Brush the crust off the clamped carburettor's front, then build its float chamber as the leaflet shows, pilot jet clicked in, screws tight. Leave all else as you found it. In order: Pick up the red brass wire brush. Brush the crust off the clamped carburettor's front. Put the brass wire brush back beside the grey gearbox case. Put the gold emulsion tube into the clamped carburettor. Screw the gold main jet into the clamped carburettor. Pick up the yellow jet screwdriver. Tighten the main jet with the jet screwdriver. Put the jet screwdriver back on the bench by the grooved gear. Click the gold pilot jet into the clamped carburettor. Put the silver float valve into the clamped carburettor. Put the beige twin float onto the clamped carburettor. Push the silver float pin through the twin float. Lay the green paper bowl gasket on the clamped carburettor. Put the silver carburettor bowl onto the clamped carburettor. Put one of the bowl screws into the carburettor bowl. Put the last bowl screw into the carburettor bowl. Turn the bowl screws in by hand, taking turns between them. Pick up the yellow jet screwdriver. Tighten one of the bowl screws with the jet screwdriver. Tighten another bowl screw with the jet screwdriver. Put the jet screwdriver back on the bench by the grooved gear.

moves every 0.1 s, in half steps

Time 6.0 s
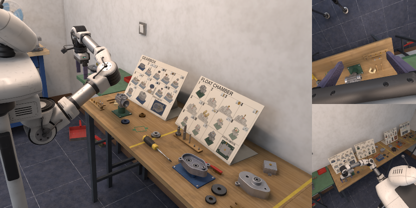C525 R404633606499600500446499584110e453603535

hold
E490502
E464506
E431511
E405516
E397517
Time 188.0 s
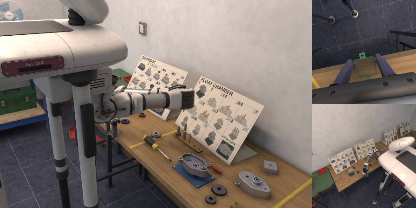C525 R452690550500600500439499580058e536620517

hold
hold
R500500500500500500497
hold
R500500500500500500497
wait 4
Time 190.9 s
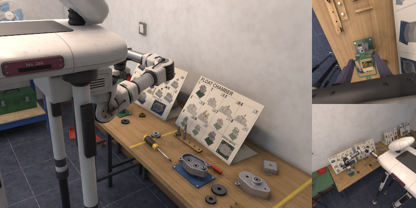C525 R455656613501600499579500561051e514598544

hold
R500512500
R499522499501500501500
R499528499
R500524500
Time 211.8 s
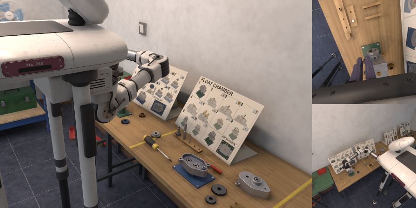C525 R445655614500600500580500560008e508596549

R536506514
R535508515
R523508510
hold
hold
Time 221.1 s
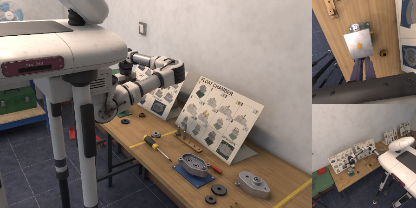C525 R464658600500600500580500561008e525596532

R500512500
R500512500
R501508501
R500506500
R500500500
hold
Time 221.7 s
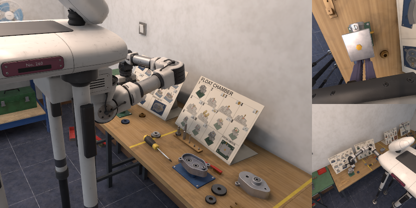C525 R464660600500600500580500561008e525597532

hold
hold
hold
hold
R500500500500500500507
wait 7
R504472496
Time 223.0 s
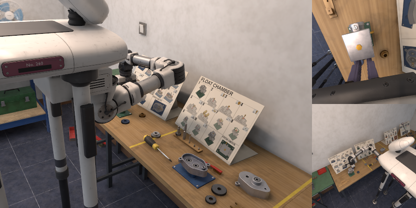C525 R464660600500600500580500561015e525597532

R507446493500496500540
R501446499500472500540
R495468506500446500540
R489486515500428500540
R488494516500422500540
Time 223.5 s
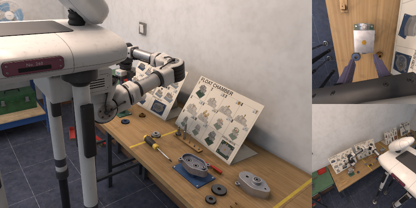C525 R464650601500600500557500582053e524594532

R487500518499420501531
R487502518499420501500
R487502518500420500500
R487502518500420500500
R487504518500422500500
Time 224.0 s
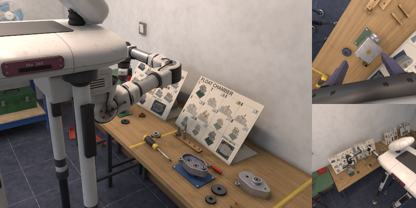C525 R461650605500600500491500600084e521598537

R487506518500422500500
R488506516500430500500
R491504513500440500500
R495502509500464500500
hold
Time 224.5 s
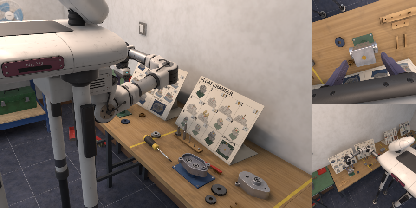C525 R458651609500600500441500580084e518601541

R500502500500498500500
hold
R500500500
R499506499
R499520499
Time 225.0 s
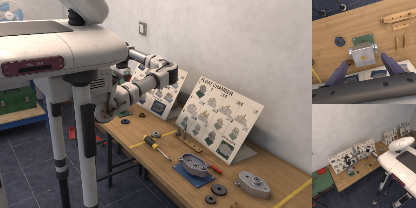C525 R458652609500600500440500580084e518601541

R500530500
R500532500
R500524500
hold
hold
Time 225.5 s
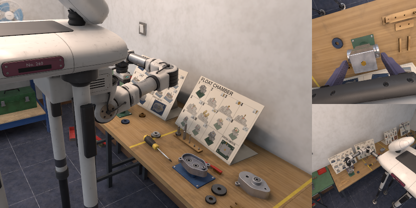C525 R458658608500600500440500580084e519604541

hold
R500500500
R500504500
R500508500
R500510500
R501510501
R501510501
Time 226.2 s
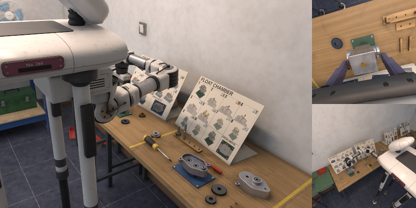C525 R458660609500600500440500580084e519605541

R500510500
R500500500
hold
hold
hold
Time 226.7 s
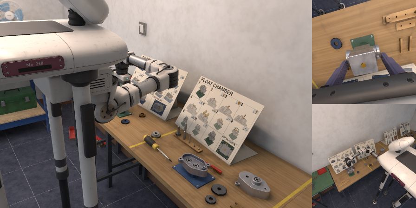C525 R458660609500600500440500580084e519605541

hold
hold
R491498492501498499500
R484498482
R489498479
R506500484
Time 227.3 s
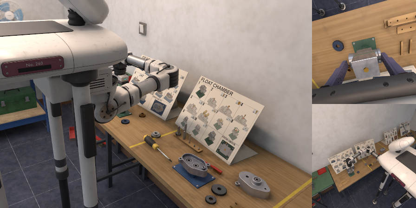C525 R456660606500600501439500579085e519605541

R527500503
R542500522
R534500537
R506500529
R473500506
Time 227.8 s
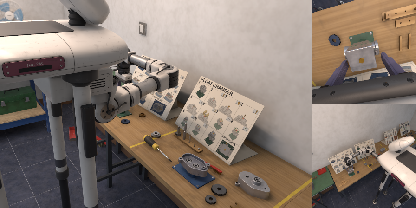C525 R460660611500600500439500579085e519605541

R461500481
R470500465
R497498470
R528500493
R541500518
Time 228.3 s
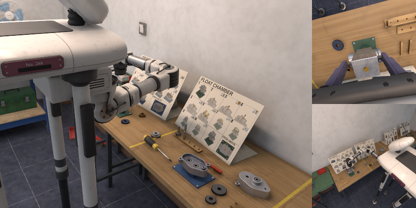C525 R457660606500600501438499579086e519604540

R531500531
R504500528
R473500506
R461500481
R469500466
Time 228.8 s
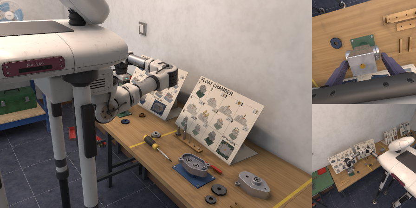C525 R457660608501600500439501579085e518604542

R499498472
R529500494
R541500518
R533500532
R503502527
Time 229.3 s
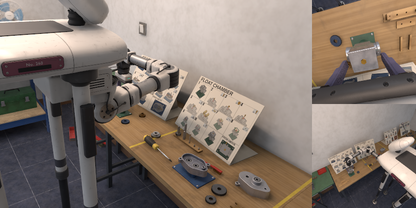C525 R460660609500600501439499579084e520605540

R473500506
R459500482
R470500468
R499500472
R529500494
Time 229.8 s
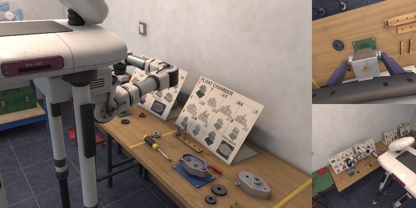C525 R456660606500600501439500579086e519604541

R541500518
R530500530
R503500527
R473500506
R461500481
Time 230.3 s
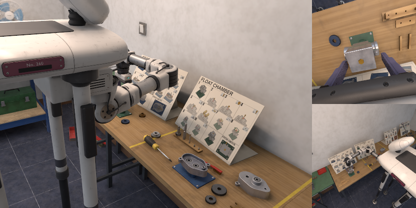C525 R460660611501600500439500580086e518604542

R470500468
R499498472
R529500494
R541500518
R528500528
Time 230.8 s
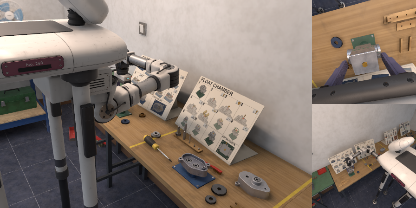C525 R460660609500600501439499579085e520604540

R501500525
R473500506
R459500482e491504510
R470500468
R499500472
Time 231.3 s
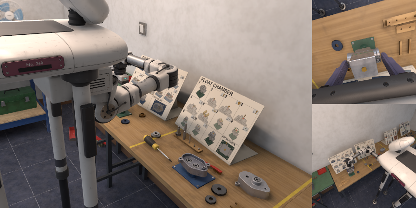C525 R456660607501600500439500579084e518605542

R529500494
R541500518
R530500530
R503500527
R473500506
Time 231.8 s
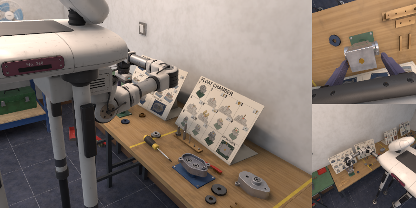C525 R460660611500600500439500579085e519605541

R461500481
R470500468
R499498472
R529498494
R541500518
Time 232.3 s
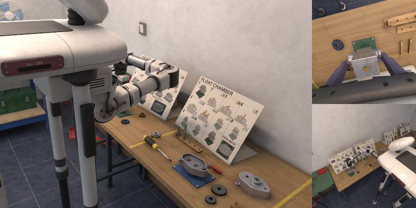C525 R458660607500600501438499579086e520604540

R530500530
R503500527
R473500506
R461500481
R469500466
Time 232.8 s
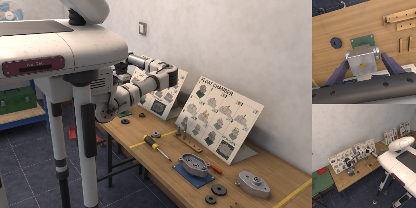C525 R457660608501600500439501579085e518604542

R499500472
R529500494
R541500518
R531500531
R503500527
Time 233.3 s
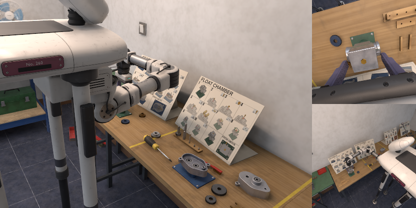C525 R461660610500600501439499579084e520605540

R473500506
R459500482
R470500468
R497500470
R529500494
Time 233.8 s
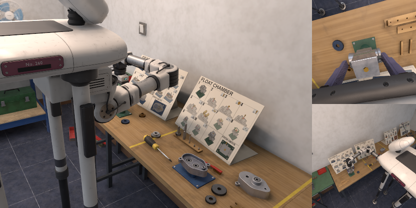C525 R456660606500600501439500579086e519604541

R541500518
R530500530
R501500525
R472500504
R461500481
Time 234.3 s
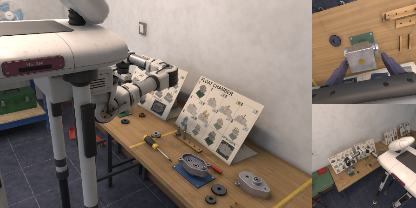C525 R459660610501600500439501580086e518604542

R470500468
R499498472
R529500494
R542500519
R533500532
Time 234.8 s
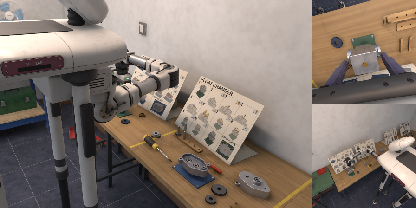C525 R460660609500600501439499579085e520604540

R506502529
R488500519
hold
hold
hold
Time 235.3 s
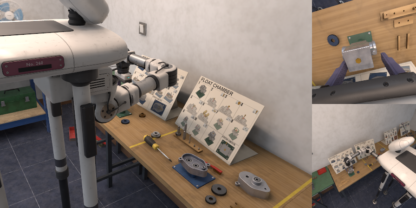C525 R460660612501600500439500579084e517604542

R479500484e500506500
R466500469e499504501
R471502458e510508492
R483502450e519506482
R501502466
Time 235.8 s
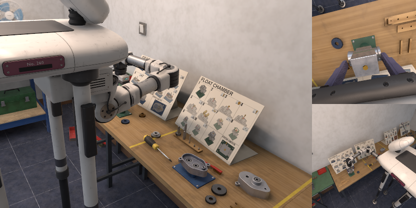C525 R457660607502600502437500578085e519604541

R533500511
R530502533
R501502528
R472502504
R459500482
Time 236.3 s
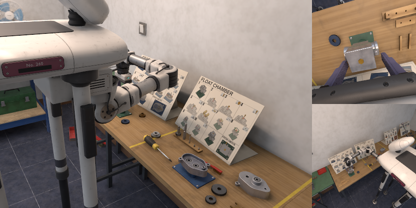C525 R460660611501600500439501579085e518605542

R465500473
R491498483
hold
R504500498
hold
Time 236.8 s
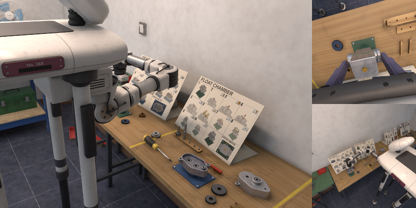C525 R456660607501600500439500579084e518605541

hold
hold
hold
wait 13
R510486501500500500516
R518474501
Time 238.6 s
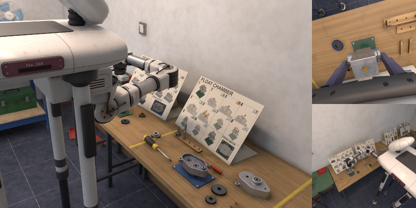C525 R457659607500600500439500579084e519604541

R524466497
R525468493
R526474489
R526482486
R516492488
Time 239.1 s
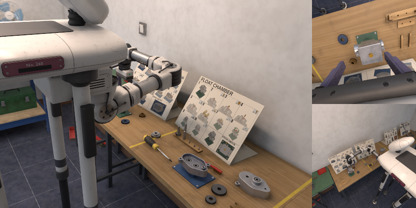C525 R463652605500600501439500580100e522601537

hold
hold
hold
R509488484499512499500
R519476464496526496500
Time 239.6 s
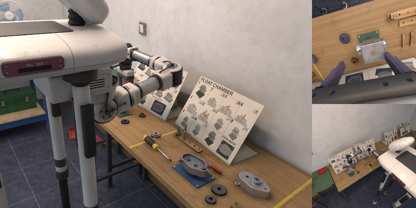C525 R464651603501600500441500581100e523600535

R535476432494544492500
R545488409492558490495
R552502396492568488500
R553510391491572486500
R554520390491574483500
